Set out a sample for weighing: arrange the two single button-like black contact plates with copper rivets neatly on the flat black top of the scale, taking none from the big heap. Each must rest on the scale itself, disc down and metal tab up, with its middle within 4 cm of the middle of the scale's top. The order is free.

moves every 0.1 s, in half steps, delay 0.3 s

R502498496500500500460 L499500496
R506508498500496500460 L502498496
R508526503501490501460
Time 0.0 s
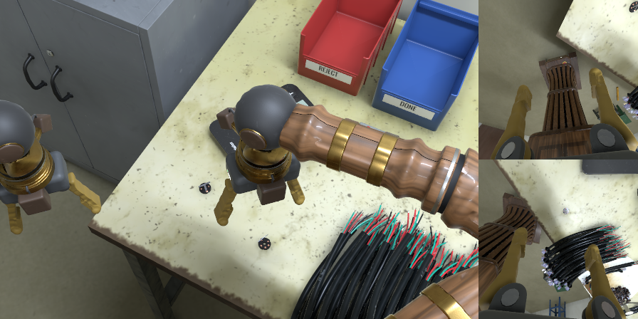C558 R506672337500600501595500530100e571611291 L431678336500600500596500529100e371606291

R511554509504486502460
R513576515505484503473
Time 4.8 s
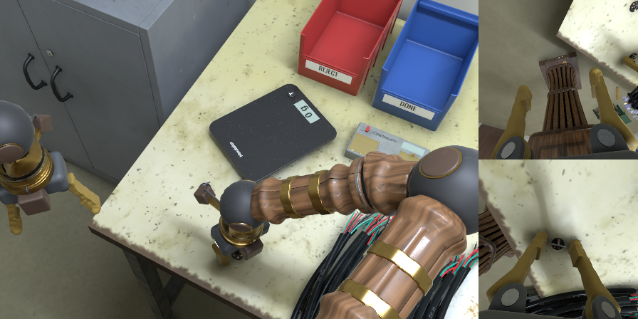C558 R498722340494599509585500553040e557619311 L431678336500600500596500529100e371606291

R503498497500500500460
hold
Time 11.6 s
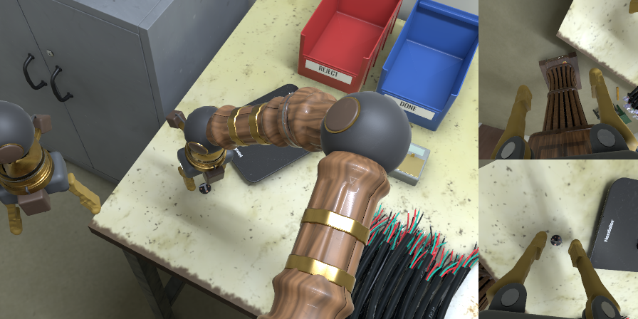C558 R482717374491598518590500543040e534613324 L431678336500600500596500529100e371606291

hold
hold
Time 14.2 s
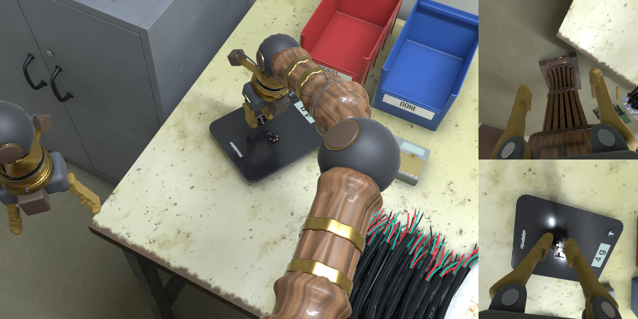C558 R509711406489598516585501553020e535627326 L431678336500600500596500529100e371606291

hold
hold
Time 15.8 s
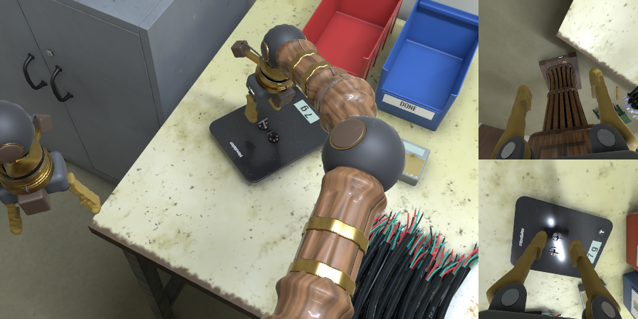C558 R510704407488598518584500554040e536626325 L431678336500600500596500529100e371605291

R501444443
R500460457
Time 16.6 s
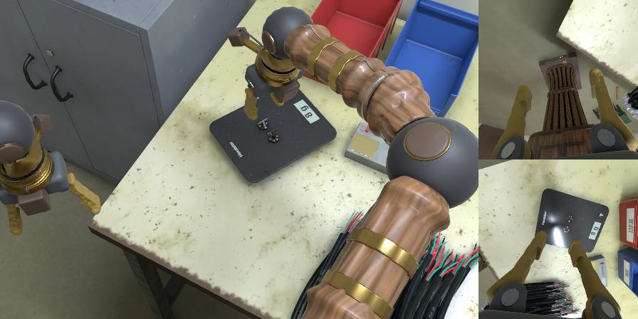C558 R510685394489598518584500554040e550611314 L431678336500600500596500529100e371606291

hold
hold
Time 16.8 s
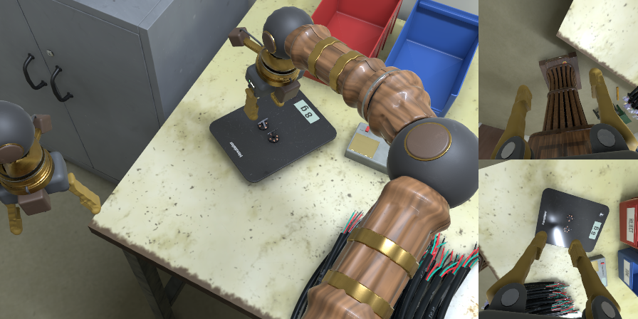C558 R510685394489598517584500554040e550611314 L431678336500600500596500529100e371606291

hold
hold
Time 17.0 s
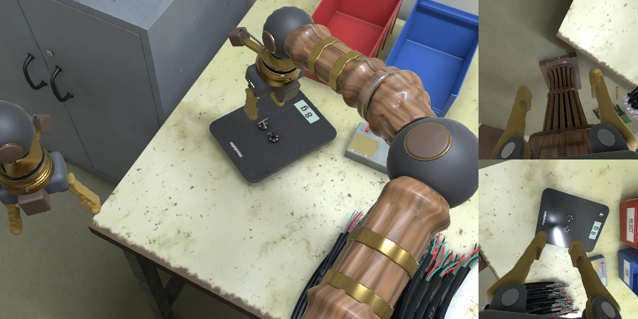C558 R510685394489598517584500554040e550611314 L431678336500600500596500529100e371606291

hold
hold
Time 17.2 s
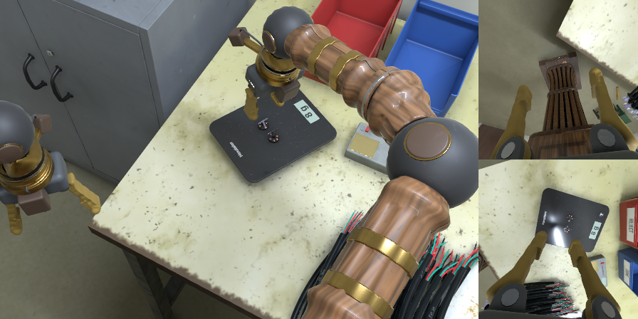C558 R510685394489598517584500554040e550611314 L431678336500600500596500529100e371606291

hold
hold
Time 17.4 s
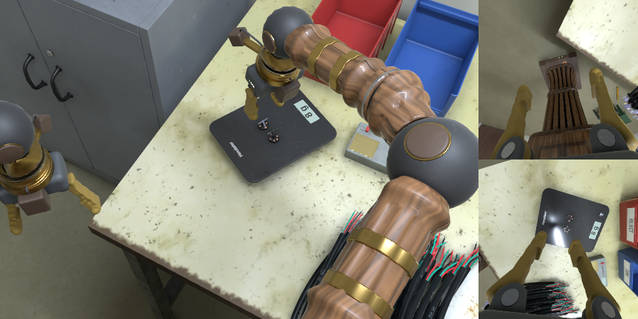C558 R510685394489598517584500554040e550611314 L431678336500600500596500529100e371606291

done
